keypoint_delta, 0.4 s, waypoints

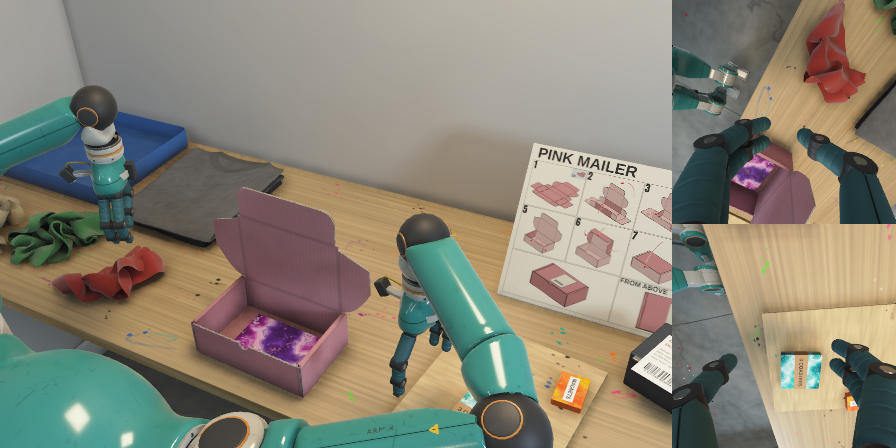R 96 828 809, 0 100 -1, 61 0 80, 103, tips 0 -61 145, 12 59 147, -12 59 147. L -407 737 1071, 0 100 0, 1 0 100, 29, tips 0 23 145, 12 -23 147, -12 -23 147. Base. Camera 954, -2 57 82, 100 4 0

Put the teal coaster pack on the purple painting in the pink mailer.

R587501468493499499508500498t500500500i500500500m500499500 L500500500500500495500500504t500501500i500500500m500500500 B499500500
